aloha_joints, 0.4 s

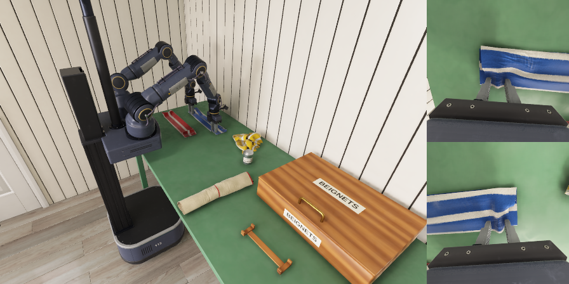R joints -10 68 -3 79 -27 39 30, 545 -92 17, 0 1 -100, 0 -100 -1, 30. L joints -10 65 -29 81 11 36 -12, 545 240 17, 0 0 -100, 0 -100 0, 30. Torso joints 592. Base. Camera -169 -1231 794, 44 71 -55, 85 -53 -1
[-0.168, 1.139, -0.511, 1.413, 0.191, 0.629, -0.212, 0.27, -0.171, 1.185, -0.056, 1.372, -0.464, 0.685, 0.526, 0.27, 0.592, 0.000, 0.000, 0.000]

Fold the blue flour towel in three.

[-0.152, 1.131, -0.510, 1.416, 0.187, 0.623, -0.227, 0.38, -0.156, 1.177, -0.056, 1.377, -0.466, 0.686, 0.512, 0.38, 0.592, 0.000, 0.000, 0.000]
